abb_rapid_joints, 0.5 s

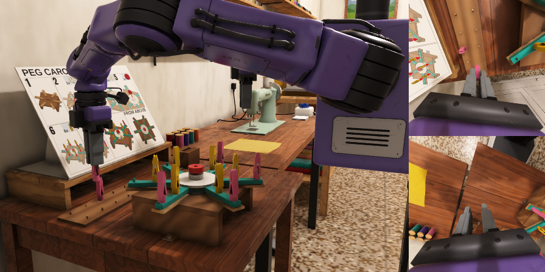R joints 136 72 59 129 -34 -113 64, 380 -261 216, 0 0 -100, -45 89 0, 24. L joints 109 28 60 74 85 91 -103, 603 177 131, 1 1 -100, -91 42 0, 11. Torso joints 675. Base. Camera 69 793 346, 38 -90 -21, -92 -39 -1
T_ROB_R: MoveAbsJ [135.9,72.1,59.3,129.2,-34.4,-112.7,63.8], vmax, fine, tool0;
T_ROB_R: g_MoveTo 24.0;
T_ROB_L: MoveAbsJ [109.5,27.9,60.3,73.6,85.3,91.1,-103.0], vmax, fine, tool0;
T_ROB_L: g_MoveTo 11.0;
Set_torso [675.3];
Set_base [0.0,0.0,0.0];

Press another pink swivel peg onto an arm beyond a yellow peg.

T_ROB_L: MoveAbsJ [116.5,34.9,60.0,88.8,84.5,92.5,-118.1], vmax, fine, tool0;
T_ROB_L: g_MoveTo 0.0;
Set_base [0.0,-0.1,0.0];
